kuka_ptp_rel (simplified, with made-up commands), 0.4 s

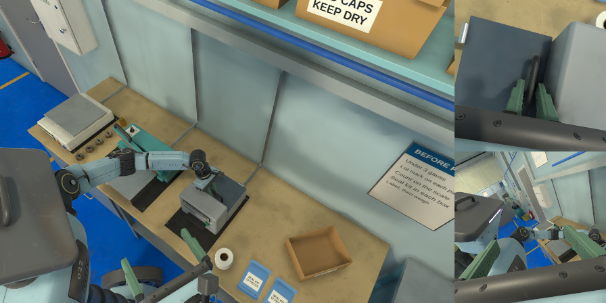R joints 84 23 -27 89 -41 83 -15, 343 -60 1520, -45 88 -13, 88 42 -21, 110. L joints 25 44 -23 77 -117 72 -41, 501 385 881, 27 -28 -92, -71 -71 1, 21. Torso joints 401. Camera 427 -250 2078, 12 58 -81, 99 -15 3

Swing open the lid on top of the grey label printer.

L: PTP_REL {A1 0.18, A2 -0.22, A3 -0.15, A4 -0.42, A5 -0.08, A6 -0.14, A7 -0.16}
L: GRIP(0.0)
